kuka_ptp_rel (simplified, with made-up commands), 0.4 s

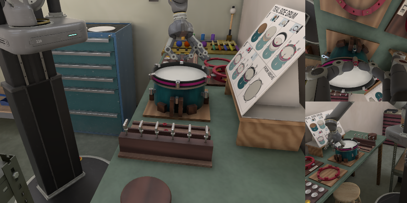R joints -76 49 -16 90 -23 55 12, 383 498 150, 25 -19 -95, 70 71 4, 10, tips 0 -18 158, 30 107 171, 0 15 161, -30 110 169. Torso joints 890. Base. Camera 954 -342 468, -59 65 -47, 75 66 -2

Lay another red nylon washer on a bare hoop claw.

PTP_REL {A1 -0.01, A2 -0.10, A3 -0.03, A4 0.10, A5 -0.02, A6 0.01, A7 -0.02}
GRIP(16.8)
SET_index({index_x 0.0, index_y 14.5, index_z -10.9})
SET_middle({middle_x 0.0, middle_y 1.7, middle_z -1.1})
SET_ring({ring_x 0.0, ring_y 13.3, ring_z -10.8})
